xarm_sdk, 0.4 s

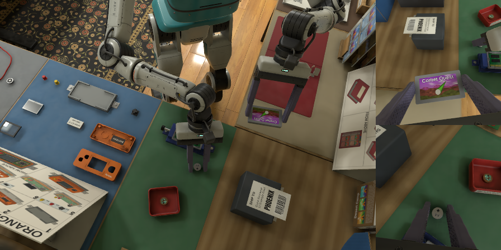R 650 -196 844, 46 -10 -88, -21 -98 0, 34. L 581 28 968, 46 -22 -86, -44 -90 0, 99. Camera 835 -326 1661, -37 16 -91, 28 96 5
right.set_servo_cartesian([649.7, -196.1, 844.3, -179.8, -28.1, -12.2])
right.set_gripper_position(229)
left.set_servo_cartesian([581.0, 28.4, 967.5, -179.8, -31.0, -26.2])
left.set_gripper_position(658)

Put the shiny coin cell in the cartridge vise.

right.set_servo_cartesian([649.8, -196.1, 841.7, -179.8, -28.1, -12.1])
right.set_gripper_position(3)
left.set_servo_cartesian([581.0, 28.3, 967.5, -179.8, -31.0, -26.2])
left.set_gripper_position(592)
